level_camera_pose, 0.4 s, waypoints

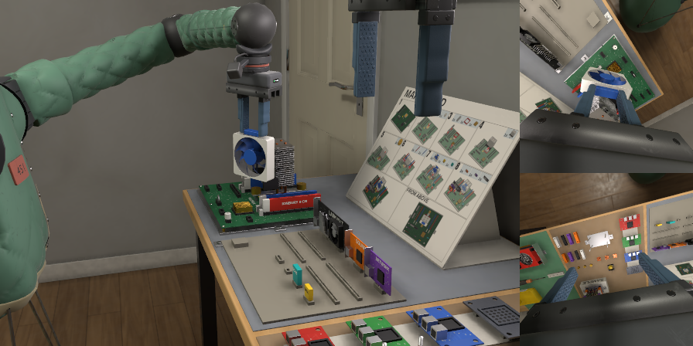R 122 72 513, 0 100 0, -26 0 97, 110. L -17 230 1134, -2 100 6, -79 -5 62, 39. Base. Camera 435, -1 28 96, 100 2 0
R531518378500600500474500597110 L496557534498600506421495562039 B500500500

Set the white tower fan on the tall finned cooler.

L498558550500600508457493590029
